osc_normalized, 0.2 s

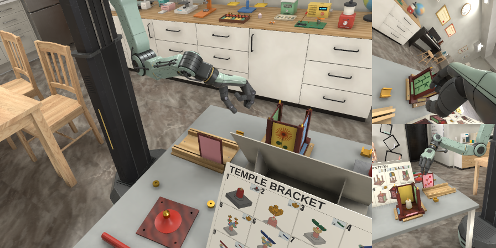R 622 -115 220, 34 -8 -94, 70 68 19, 34, tips 19 30 148, 31 83 150, 8 82 150, -13 48 80. Base. Camera 875 -981 824, -40 69 -60, 90 42 -11

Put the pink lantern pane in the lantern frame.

[-0.163, -0.155, -0.016, -0.107, -0.039, 0.200, 0.41, 0.000, 0.000, 0.000, 0.000, 0.000, 0.000, 0.000, 0.000, 0.000, 0.000, 0.000, 0.000, 0.000, 0.000, 0.000]
